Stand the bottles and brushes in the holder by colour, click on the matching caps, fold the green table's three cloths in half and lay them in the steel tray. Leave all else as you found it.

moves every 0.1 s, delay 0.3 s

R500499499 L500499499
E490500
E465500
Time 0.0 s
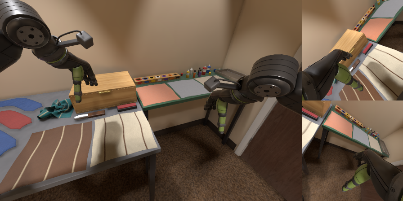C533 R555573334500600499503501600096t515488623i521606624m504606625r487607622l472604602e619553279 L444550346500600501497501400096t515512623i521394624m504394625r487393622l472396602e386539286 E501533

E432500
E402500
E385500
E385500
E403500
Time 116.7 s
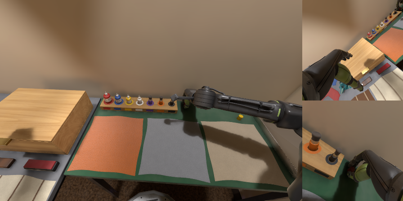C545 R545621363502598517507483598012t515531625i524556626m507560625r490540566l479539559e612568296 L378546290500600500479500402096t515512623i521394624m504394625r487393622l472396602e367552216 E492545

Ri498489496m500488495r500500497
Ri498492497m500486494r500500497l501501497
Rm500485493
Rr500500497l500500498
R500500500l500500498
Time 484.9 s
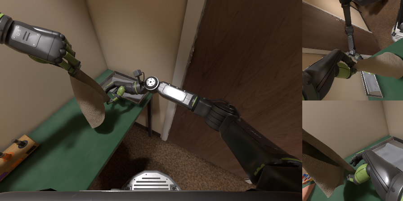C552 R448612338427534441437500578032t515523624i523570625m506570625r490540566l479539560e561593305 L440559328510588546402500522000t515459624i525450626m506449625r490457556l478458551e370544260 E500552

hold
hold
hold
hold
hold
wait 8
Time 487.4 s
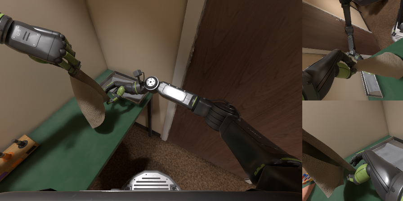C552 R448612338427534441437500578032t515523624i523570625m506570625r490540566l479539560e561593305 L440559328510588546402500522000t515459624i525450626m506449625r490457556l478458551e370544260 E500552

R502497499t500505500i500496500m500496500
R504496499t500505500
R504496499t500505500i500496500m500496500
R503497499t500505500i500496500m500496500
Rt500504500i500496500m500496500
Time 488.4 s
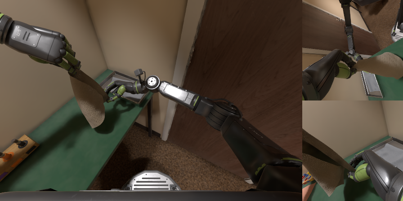C552 R449611338427534441438500578016t515532624i523563625m506563625r490540566l479539560e563593305 L440559328510588546402500522000t515459624i525450626m506449625r490457556l478458551e370544260 E500552

Rt500505500i500495500m500495500
Rt500505500i500495500m500495500
Rt500505500i500495500m500495500
Rt500506500i500494500m500495500
Rt500507499i500493498m500494499
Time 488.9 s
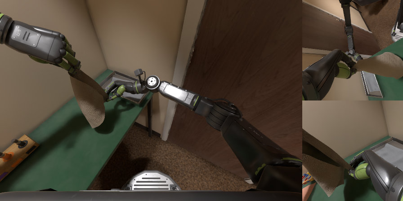C552 R449611338427534441437500578001t515539625i524555626m506555625r490540566l479539560e563593305 L440559328510588546402500522000t515459624i525450626m506449625r490457556l478458551e370544260 E500552

Rt500505499i499496499m500498499
Rt500510497i498495499m500495498l500500499
Rt501515495i498494498m500493497r500500497l500500497
Rt501517494i497491497m499492496l501500497
Rr500500497
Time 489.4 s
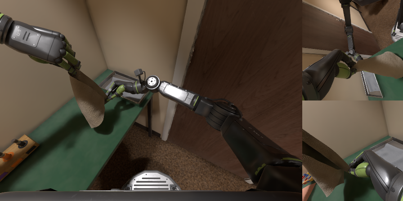C552 R449611338427534441437500578000t515539626i525550626m506552626r490540566l479539560e563593305 L440559328510588546402500522000t515459624i525450626m506449625r490457556l478458551e370544260 E500552

Rr500500497l501501497
hold
Ri498492497r500500497
Rr500500497l500500498
Rl500500498
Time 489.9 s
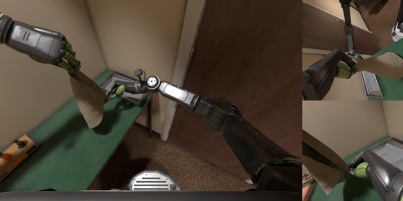C552 R449611338427534441437500578000t515540626i524550626m506551626r490540562l479539556e563593305 L440559328510588546402500522000t515459624i525450626m506448625r490457556l478458551e370544260 E500552

Rr500501498l500501498
Rr500501498
Rl500501499
Rr499501499l500501499
hold
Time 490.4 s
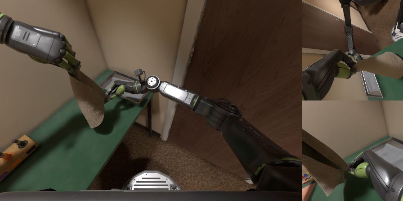C552 R449611338427534441437500578000t515540626i525550626m506551626r490540558l479540553e563593305 L440559328510588546402500522000t515459624i525450626m506448625r490457556l478458551e370544260 E500552

Rr500501499
Rr500502499
R503496501501501499500 L501499499502500500500
R506493505502501497500 L501499500505500499500
R509489509504501495500 L501499501508500498500
R512486513505502493500 L501499501510500497500
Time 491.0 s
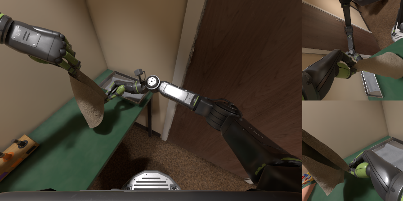C552 R449611338427535441438500578000t515540626i525550626m506551626r490543556l478542551e563593305 L440559328510588546402500522000t515459624i525450626m506448625r490457556l478458551e370544260 E500552

R513484514505502492500 L500499501511500497500
R513483514505502492500 L500499501512501498500
R513483514506502492500 L500499501512501498500
R513482514506502492500 L501499501511500497500
R513482514505502492500e505472507 L501500502511500497500
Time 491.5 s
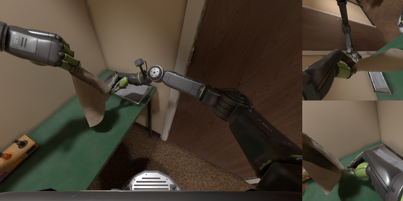C552 R454605345430548447440501580000t515540626i525550626m506551626r490543556l478542551e567583309 L439559330514578561402500522000t515459624i525450626m506448625r490457556l478458551e368546255 E500552

R513482514505502492500e504472506 L500500502512501497500
R513481515506502492500e503475504 L500500501512501497500
R513480514506502492500e501476504 L501499501512500497500
R512479513505502492500e500476503 L501499502511500497500
R512479512505502492500e500476502 L501500502511500497500
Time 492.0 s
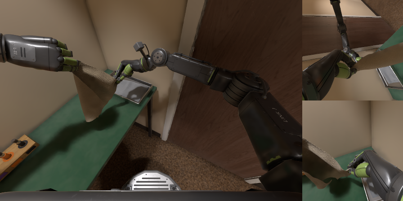C552 R461596354437563455443502582000t516540626i525550626m506551626r490543556l478542551e570569313 L439558332518562576403500523000t515459624i525450626m506448625r490457556l478458551e367549246 E500552

R511479511505502492500e498474502 L500500502512500497500
R510478511505502492500 L500500502512501498500
R508478510506502493500 L500499502512501498500
R507478509506502493500 L501499502512501497500
R507478508505502492500 L502500502511501497500
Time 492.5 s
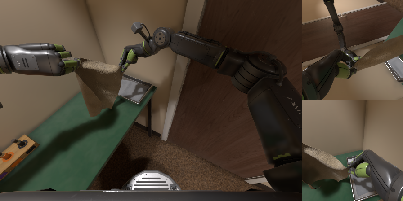C552 R468586362446576465447502585000t516540626i525551626m506551626r490543556l478542551e571555315 L439558334521543588403501523000t515459624i525450626m506448625r490457556l478458551e366551239 E500552

R506478506505502492500 L501500502511500497500
R505480505505502492500 L501500502511500497500
R504483505505502493500 L501499502510500498500
R503486503504502495500 L501499502508500499500
R503490502503501497500 L501499501505500499500
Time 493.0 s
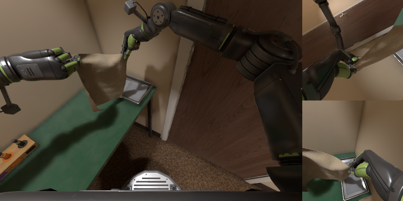C552 R472575368457587475450500587000t516541626i525551626m506551626r490543556l478542551e568543315 L439557336524521595403501524000t515459624i525450626m506448625r490457556l478458551e366553234 E500552

R502494501 L501499500503500499500
R502497499500500499500 L501499499
hold
hold
hold
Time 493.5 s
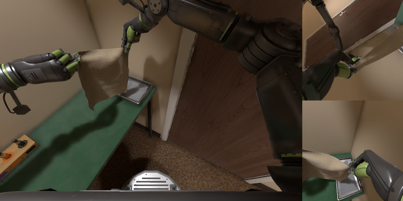C552 R473570370463591480452499588000t516541626i525551626m506551626r490543556l478542551e566537314 L439557338524511596403501524000t515459624i525450626m506448625r490457556l478458551e366554233 E500552

hold
hold
hold
hold
hold
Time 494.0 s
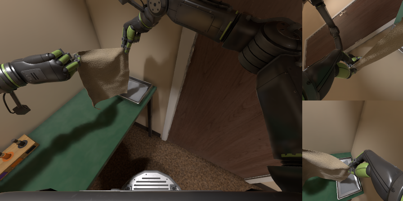C552 R473570370463591480452500588000t516541626i525551626m506551626r490543556l478542551e565537314 L439557337524511596403500524000t515459624i525450626m506448625r490457556l478458551e366554233 E500552

hold
hold
hold
hold
hold
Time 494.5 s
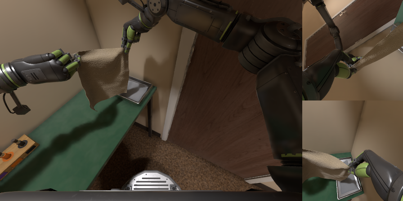C552 R473570370463591480452500588000t516541626i525551626m506551626r490543556l478542551e565537314 L439557337524511596403500524000t515459624i525450626m506448625r490457556l478458551e366554233 E500552

hold
hold
hold
R496500502500500502500 L502498498500500501500
R491502505499500503500 L502498498499500501500
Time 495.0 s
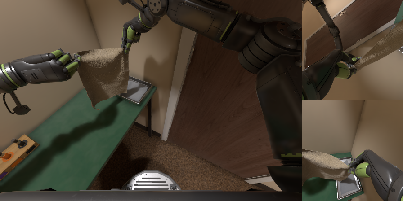C552 R473570370463591480452500588000t516541626i525551626m506551626r490543556l478542551e565537314 L439557337524511596403500524000t515459624i525450626m506448625r490457556l478458551e366554233 E500552

R486503508498500503500 L503499498
R482503510498500504500 L503499498498500500500
R481504511498500505500 L503498497498500501500
R481505511498501505500 L503498497498501501500
R482506508498501505500e476507500 L504498497498501501500
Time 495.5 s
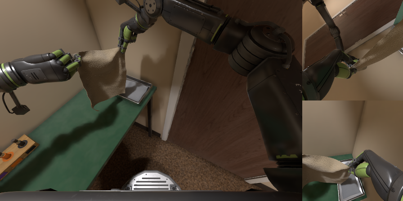C552 R467571373460589478452500588000t516541626i525551626m506551626r490543556l478542551e561539315 L439557337524512596403500524000t515459624i525450626m506448625r490457556l478458551e366553233 E500552

R482507505498500505500 L504498497497500501500
R482509501498500506500 L504498497
R482512496497500506500 L503499497498500501500
R482512495497500506500 L503498498498500501500
R482512495497501507500 L503498498498500500500
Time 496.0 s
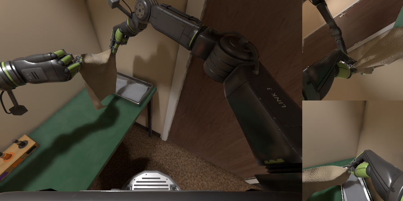C552 R456576378451583474452500588000t516541626i525551626m506551626r490543556l478542551e547544316 L440558336525517595403500525000t515459624i525450626m506448625r490457556l478458551e366553234 E500552

R482513495497501507500 L504499497498500500500
R482512495497500506500 L504499497498500501500
R483512494497500506500 L503498497497500501500
R485513492497500507500 L503498497497500501500
R489513487497499507500e500511500 L504498498498500501500
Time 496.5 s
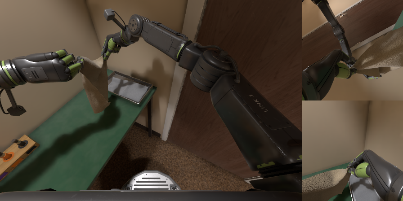C552 R445583375442575469453500588000t516541626i525551626m506551626r490543556l478542551e540552315 L442558335525521595403500525000t515459624i525450626m506448625r490457556l478458551e366553234 E500552

R494514483496499507500e509511502 L504498498498500501500
R496514481496499507500e513513501 L504498497498500501500
R495515480496499507500e510517500 L504498497498500501500
R495514481496499507500 L503498497498500500500
R495514481496499507500 L503499497498500500500
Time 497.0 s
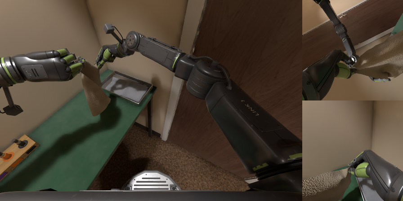C552 R438590369433565463452500587000t516541626i525551626m506551626r490543556l478542551e539559315 L443558334524526593403500525000t515459624i525450626m506448625r490457556l478458551e366552235 E500552

R496512482497499506500 L503498498498500501500
R497510485497499505500 L503498498
R498508489497499504500 L503498498499500500500
R498505492498499503500
R499502495
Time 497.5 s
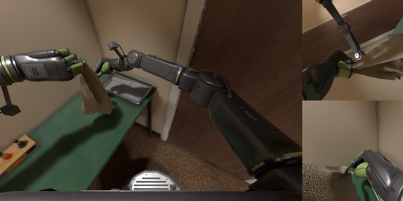C552 R434598359427554458450500587000t516541626i525550626m506551626r490543556l478542551e544569314 L444558334524530592403500525000t515459624i525450626m506448625r490457556l478458551e366552236 E500552

hold
hold
L502499499500500501500
hold
hold
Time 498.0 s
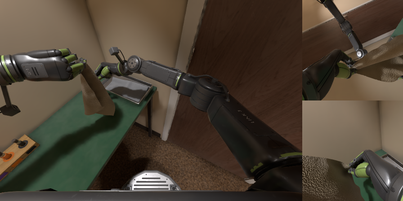C552 R433600357425550456449500586000t516541626i525550626m506551626r490543556l478542551e545573313 L444558333524531592403500525000t515459624i525450626m506448625r490457556l478458551e366552237 E500552

hold
hold
hold
hold
hold
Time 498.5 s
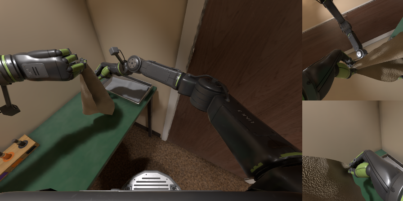C552 R433600357425550456449500586000t516541626i525550626m506551626r490543556l478542551e545573313 L444558333524531592403499525000t515459624i525450626m506448625r490457556l478458551e366552237 E500552

hold
hold
hold
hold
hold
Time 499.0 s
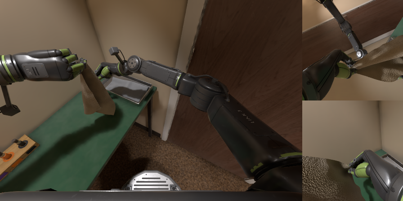C552 R433600357425550456449500586000t516541626i525550626m506551626r490543556l478542551e545573313 L444558333524531592403499525000t515459624i525450626m506448625r490457556l478458551e366552237 E500552

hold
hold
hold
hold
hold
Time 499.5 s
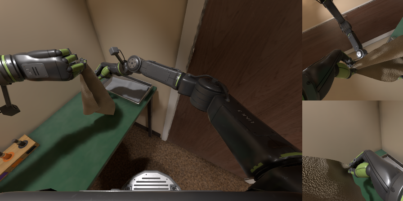C552 R433600357425550456449500586000t516541626i525550626m506551626r490543556l478542551e545573313 L444558333524531592403499525000t515459624i525450626m506448625r490457556l478458551e366552237 E500552

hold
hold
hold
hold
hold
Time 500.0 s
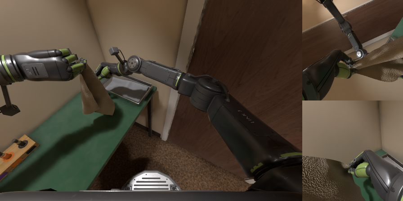C552 R433600357425550456449500586000t516541626i525550626m506551626r490543556l478542551e545573313 L444558333524531592403499525000t515459624i525450626m506448625r490457556l478458551e366552237 E500552

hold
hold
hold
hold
Rt500513496i498494498m500496497r500500501
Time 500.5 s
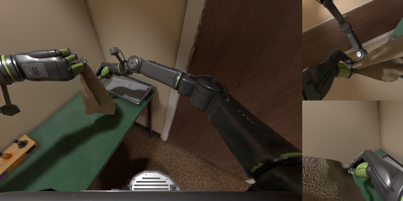C552 R433600357425550456449500586000t516541626i525550626m506551626r490543556l478542551e545573313 L444558333524531592403499525000t515459624i525450626m506448625r490457556l478458551e366552237 E500552

Rt500501498i499505500m501505499r500498503l501499503
Rt500488499i500515501m501516500r500497506l501498507
Rt500483499i500514499m501518500r500498508l500498505
Rt500483499i500517499m500515500
Rt500491500i499510499m500507500r500500504l500500502
Rm500502500
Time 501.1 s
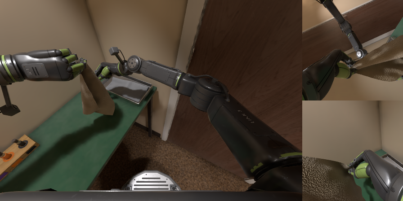C552 R433600357425550456449500586001t515539625i524555627m506556625r490541559l479540554e545573313 L444558333524531592403499525000t515459624i525450626m506448625r490457556l478458551e366552237 E500552

Rt500499500
Rl500500501
hold
hold
hold
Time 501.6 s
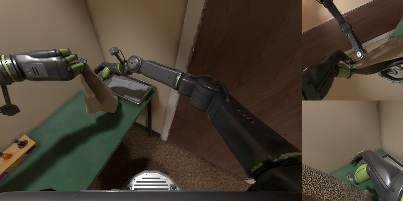C552 R433600357425550456449500586032t515523624i523570626m507571625r490540566l479540558e545573313 L444558333524531592403499525000t515459624i525450626m506448625r490457556l478458551e366552237 E500552

R504498501
R508497505
R514497509e505497501
R519497512501501500500e509497502
R523498513501502500500e512501501
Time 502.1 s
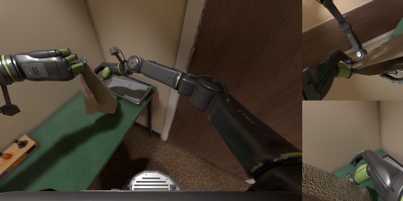C552 R434600357425550456449500586032t515523624i523570626m507571625r490540566l478540559e545573313 L444558333524531592403499525000t515459624i525450626m506448625r490457556l478458551e366552237 E500552

R524499512500503501500e515502500
R524500511500503501500
R524501509500502500500
R525501503500503501500
R526502495499504502500
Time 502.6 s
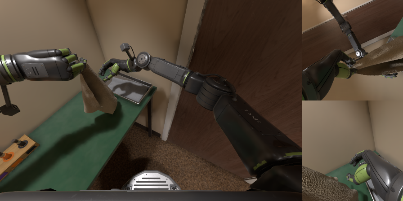C552 R444599364424550458452500588032t515523624i523570626m507571625r490540566l478540559e551573314 L444558333524531592403499525000t515459624i525450626m506448625r490457556l478458551e366552237 E500552

R526503489499504502500
R526502488499504503500
R526502488499504503500e532499494
R525502488499504503500
R522502485499504503500
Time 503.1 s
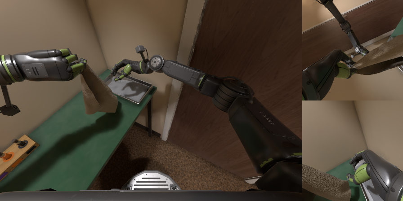C552 R457601364420548463458499591032t515523624i523570626m507571625r490540566l478540559e566575313 L444558333524531592403499525000t515459624i525450626m506448625r490457556l478458551e366552237 E500552

R519504480498504503500
R515502477499504503500
R513502475499504503500
R512502476499503503500e510458503
R512502479499503502500e503463503
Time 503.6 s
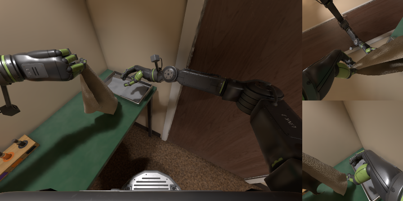C552 R469603357415543469466499594032t515523624i523570626m507571625r490540566l478540559e583573309 L444558333524531592403499525000t515459624i525450626m506448625r490457556l478458551e366552237 E500552

R510503483499503501500e502474501
R508502488499502501500e502485500 L501499499
R505501492500501501500
R503499496
hold
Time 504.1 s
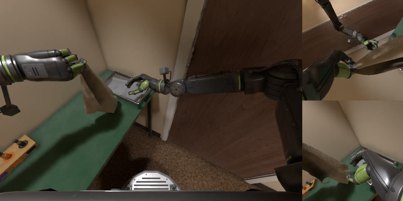C552 R475604346411538475473499596032t515523624i523570626m507571625r490540566l478540559e588554309 L444558334524531592403499525000t515459624i525450626m506448625r490457556l478458551e366552237 E500552

hold
hold
hold
hold
hold
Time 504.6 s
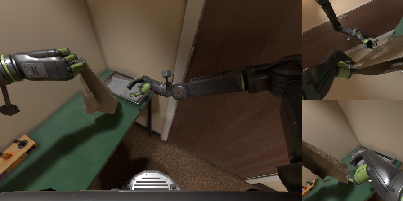C552 R476604344411538476474499596032t515523624i523570626m507571625r490540566l478540559e588552309 L444558334524531592403499525000t515459624i525450626m506448625r490457556l478458551e366552237 E500552

hold
hold
R498499496t500502500i500498500m500499500
R494499493499499500500t500507499i500495499m500496499r500500498l501500499
R490498490t500502500i500498500m500499500r499500500l501500500
R488498488500499501500t500505499i500497499m500497499r500500499l501500499
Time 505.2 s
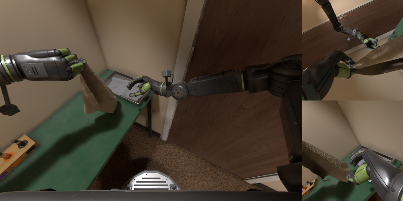C552 R476604344411538476474499596032t515523624i523570626m507571625r490540566l478540559e589552309 L444558334524531592403499525000t515459624i525450626m506448625r490457556l478458551e366552237 E500552

R487499487500498501500t500498500i500502500m500501500r500500501l500499501
R487499487500498501500
R488499487500499501500t500497501m500501501l500500501
R488499487500499501500
R488499487500498501500
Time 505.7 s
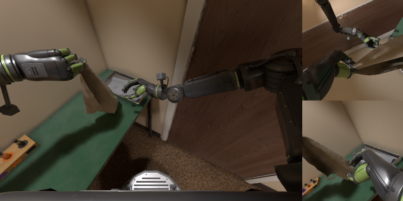C552 R470604339411537473471500596024t515528623i523567625m507568624r490540565l479539558e583549311 L444558334524531592403499525000t515459624i525450626m506448625r490457556l478458551e366552237 E500552

R487499486
R487498487499498501500
R487499487
R488499488500499500500
R487499488500499500500
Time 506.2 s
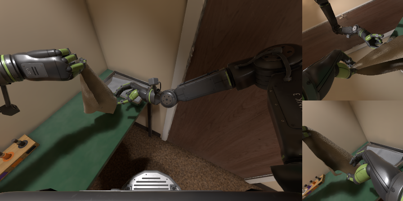C552 R463604332411535471469500595029t515525624i523569625m507569625r490540566l479539559e576548314 L444558334524531592403499525000t515459624i525450626m506448625r490457556l478458551e366552237 E500552

R485501490
R484502492e486507503
R484501493e488510502
R485501493e484504502 Le500500500
R486501494e481498502
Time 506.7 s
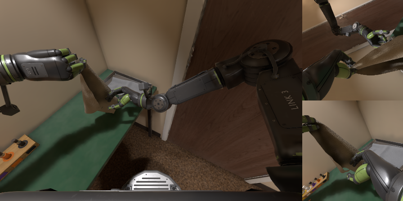C552 R455604326412534468466501594029t515525624i523569625m507569625r490540566l479539559e568547315 L444558334524531592403499525000t515459624i525450626m506448625r490457556l478458551e366552237 E500552

R488500495
R492502495
R494500497
hold
hold
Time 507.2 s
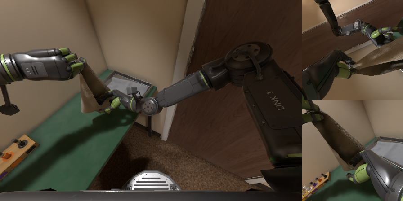C552 R447606323412534468466501594029t515525624i523569625m507569625r490540566l479539559e560548316 L444557334524531592403499525000t515459624i525450626m506448625r490457556l478458551e366552237 E500552

hold
hold
hold
hold
hold
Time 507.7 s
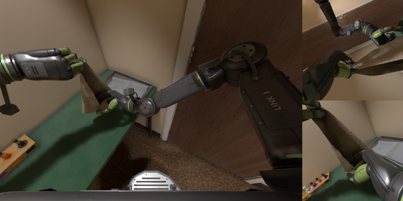C552 R445606322412534468467501594029t515525624i523569625m507569625r490540566l479539559e559549317 L444557334524531592403499525000t515459624i525450626m506448625r490457556l478458551e366552237 E500552

hold
hold
hold
hold
hold
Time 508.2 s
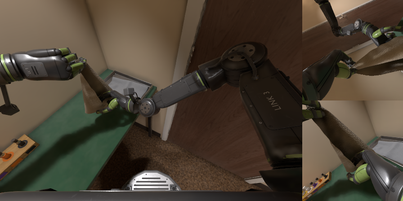C552 R445606322412534468467501594029t515525624i523569625m507569625r490540566l479539559e559549317 L444557334524531592403499525000t515459624i525450626m506448625r490457556l478458551e366552237 E500552

hold
hold
hold
R504497500t500505500i500496500m500495500
R506496501
